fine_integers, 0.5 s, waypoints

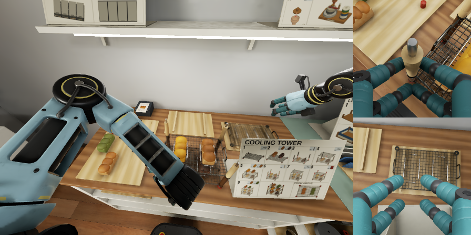R 562 -383 1190, 53 4 -85, 8 -100 0, 20, tips 18 -18 131, 19 18 131, -19 18 131, -19 -18 131. L 330 89 1058, 50 42 -76, 65 -76 0, 14, tips 19 15 130, 19 -15 130, -19 -5 127, -19 6 127. Base. Head 6 44. Camera 135 7 1515, 71 8 -70, 10 -99 0
56178,-38347,118953,-30021,-1212,-8562,1997,1841,-1809,13114,1857,1808,13106,-1857,1810,13084,-1857,-1811,13119,32959,8936,105800,-25803,-9460,-9497,1380,1891,1495,13008,1857,-1505,13021,-1857,-540,12689,-1857,594,12694,0,0,0,1049,7663

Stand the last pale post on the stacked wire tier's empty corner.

56166,-38339,118924,-30029,-1216,-8559,2030,1838,-1774,13113,1857,1837,13115,-1857,1817,13079,-1857,-1781,13118,32959,8939,104841,-25817,-9469,-9465,56,1889,54,12427,1857,653,11995,-1857,476,12171,-1857,-439,12187,-18,-5,-2,1037,7664
